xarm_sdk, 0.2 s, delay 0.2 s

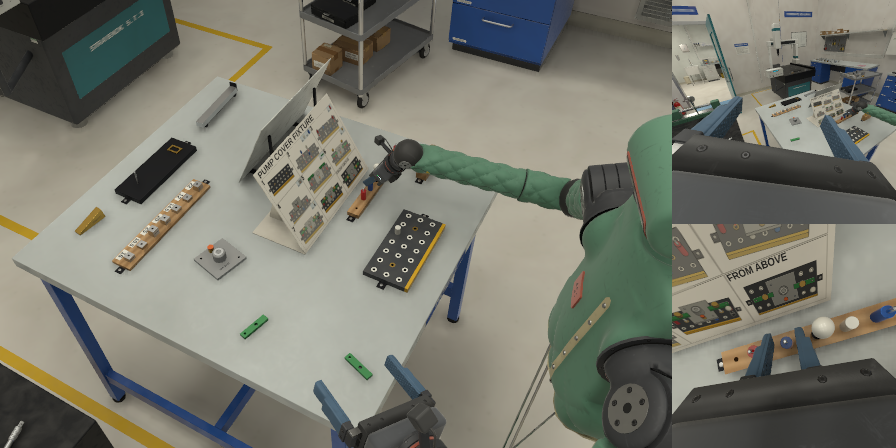R 627 -749 63, 55 -26 -79, -43 -90 0, 30. L 527 305 693, 65 -76 -7, -74 -61 -30, 110. Base. Camera 468 743 1491, 12 -66 -74, -99 -15 -3
right.set_servo_cartesian([626.6, -748.5, 63.5, -179.7, -37.9, -26.0])
right.set_gripper_position(234)
left.set_servo_cartesian([526.7, 305.0, 693.1, -103.7, -72.2, -126.2])
left.set_gripper_position(850)
base.move(0.0, 0.0, 0.0)

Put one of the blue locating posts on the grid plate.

right.set_servo_cartesian([626.6, -747.8, 38.3, -179.7, -37.9, -26.0])
left.set_servo_cartesian([526.7, 305.0, 693.1, -103.6, -72.3, -126.3])
